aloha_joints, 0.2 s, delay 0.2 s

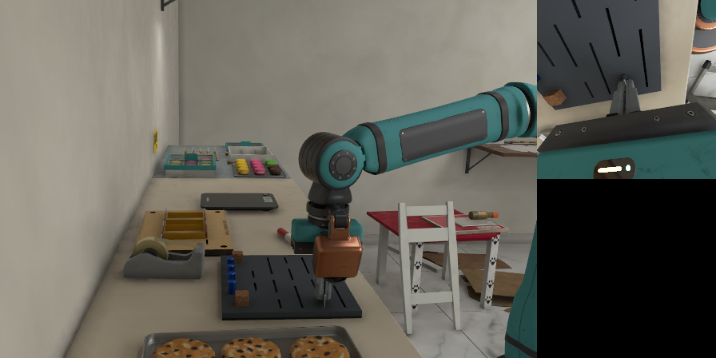R joints 6 -11 114 0 77 -75, 534 -46 35, 0 0 -100, -94 34 0, 2. Base. Camera 999 682 404, -43 -88 -20, -90 43 3
[0.097, -0.198, 1.982, -0.001, 1.351, -1.316, 0.02, 0.000, 0.000, 0.000]

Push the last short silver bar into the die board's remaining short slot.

[0.181, -0.180, 1.873, 0.000, 1.443, -1.401, 0.00, 0.000, 0.000, 0.000]
